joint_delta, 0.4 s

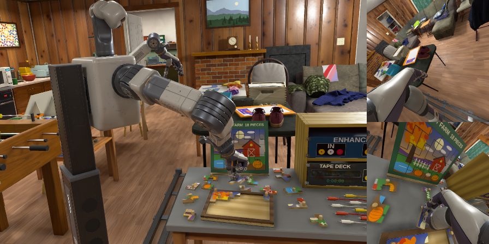R joints 38 79 -80 120 19 -36 64, 418 -322 69, 1 0 -100, 98 21 1, 3, tips 15 38 125, 24 55 126, 6 55 126, -10 41 61, -21 40 55. L joints 75 57 -44 110 66 -98 40, 551 296 446, 0 0 -100, -100 0 0, 96, tips 15 12 123, 21 -106 124, 4 -106 125, -13 -107 122, -28 -104 102. Torso joints 754. Base. Camera -388 -1172 611, 54 80 -25, 82 -57 -6

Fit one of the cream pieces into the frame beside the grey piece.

R463497531516440380678497t501507498i499497499m500496499r500501499l500500499 B500500500
